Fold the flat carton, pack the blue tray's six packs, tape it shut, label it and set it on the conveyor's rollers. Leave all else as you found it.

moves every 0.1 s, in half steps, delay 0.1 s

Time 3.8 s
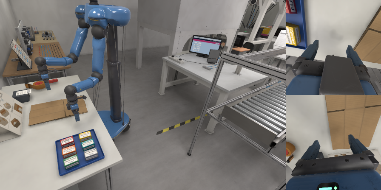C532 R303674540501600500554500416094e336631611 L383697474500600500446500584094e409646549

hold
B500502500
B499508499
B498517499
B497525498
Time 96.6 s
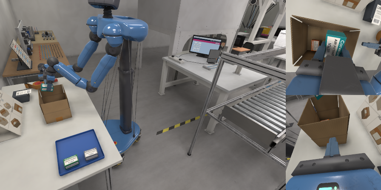C532 R295678549546547425415500448000e347652607 L318658514466594497451484586049e401652520

L484498518
hold
hold
hold
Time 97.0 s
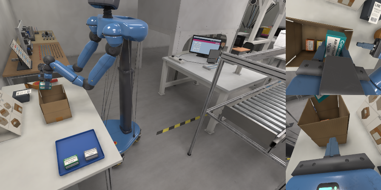C532 R295678549546547425415500448000e347652607 L316658516467594498451484586049e399651520

L498498501
L503500501
L512504502
L512530503500500491500
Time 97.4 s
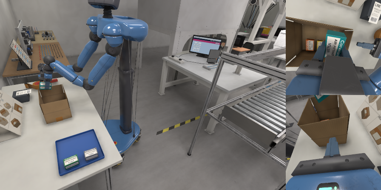C532 R295678549546547425415500448000e347652607 L316659517467594498451484586049e400651520

L501570506503500472500
L486598508502500460500
L480606509501502458500
L480608509501502467500
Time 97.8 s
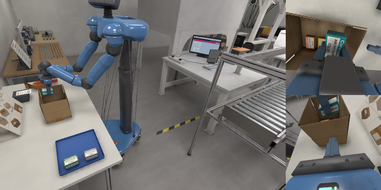C532 R295678549546547425415500448000e347652607 L314681518496600500449498586049e394647521

L483610507502500484500
L488608507
L490600507
L491586504
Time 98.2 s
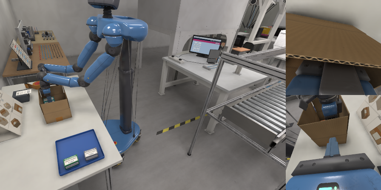C532 R295678549546547425415500448000e347652607 L311702520501600500449500586049e391644521

L493566503
L494548502498500501514
L494518501498500501509
L498502501
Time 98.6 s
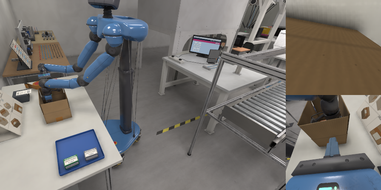C532 R295678549546547425415500448000e347652607 L310713520500600500448500586049e389643522

hold
hold
hold
hold
